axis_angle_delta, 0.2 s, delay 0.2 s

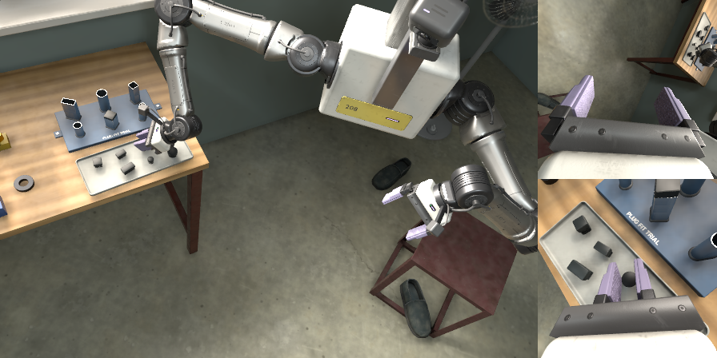R 252 -644 43, 12 -77 -63, -99 -16 0, 23. L 427 83 318, 17 -54 -83, -51 -77 39, 94. Camera 968 -264 1175, -53 2 -85, -22 96 16

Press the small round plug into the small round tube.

right position: 0.1 -3.4 3.9; rotation: -0.01 0.01 1.00 3.9; gripper: 0.0
left rotation: -0.03 -0.01 1.00 0.1
